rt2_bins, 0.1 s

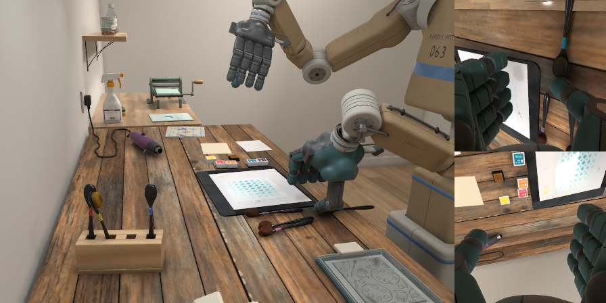R 580 -309 279, 31 15 -94, 8 98 18, 128, tips 0 -78 180, 43 76 183, 14 76 183, -14 76 183, -43 76 183. L 477 40 53, 3 -54 -84, -5 84 -54, 60, tips 0 44 180, 43 -42 183, 14 -42 183, -14 -42 183, -43 -42 183. Camera 904 857 433, -23 -92 -30, -97 23 3

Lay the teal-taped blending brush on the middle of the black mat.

0 128 128 128 128 128 128 46 128 128 128 128 128 128 128 128 128 128 128 128 128 128 128 127 128 128 126 128 127 158 128 128 128 128 128 128 128 128 128 128 128 128 128 128 128
